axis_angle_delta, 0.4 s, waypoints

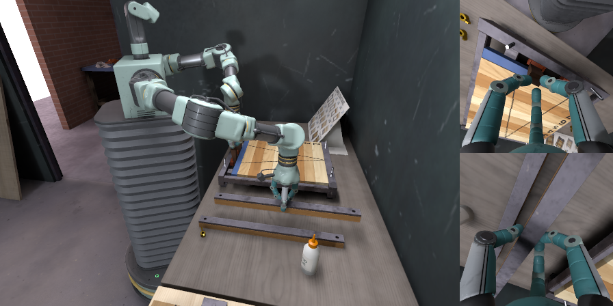R 463 -529 94, -2 -6 -100, 42 90 -6, 18, tips 0 -32 147, 8 9 142, -3 8 146. L 369 -170 157, 1 0 -100, -57 82 0, 17, tips 0 16 147, 15 -8 146, -14 -8 147. Base. Camera 156 -1166 663, 17 86 -48, 98 -21 -3

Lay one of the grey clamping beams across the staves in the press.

right position: 0.0 0.1 0.4; rotation: -0.44 0.44 0.78 0.8; gripper: 0.3; thumb: 0.0 2.6 -1.1; index: -1.6 -1.4 -1.3; middle: 2.3 -2.0 -2.3
left position: 0.0 0.0 0.0; gripper: 0.0; thumb: 0.0 -1.9 -1.0; index: -2.3 1.3 -1.4; middle: 2.3 1.3 -1.5
base: 0.0 0.0 0.0
